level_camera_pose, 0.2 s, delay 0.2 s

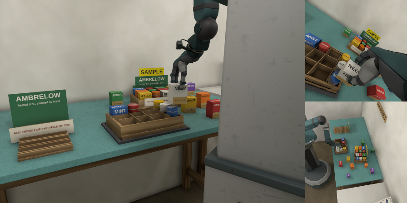R 98 153 858, -13 99 -4, -32 0 95, 42, tips 15 17 124, 21 73 125, 4 75 125. Base. Camera 322, 0 25 97, 100 0 0
R525538465487599496468500595042t500500500i500500500m500500500 B500500500

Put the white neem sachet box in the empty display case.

R525538465487599495468500595027t501508499i500494499m500498500 B496500509
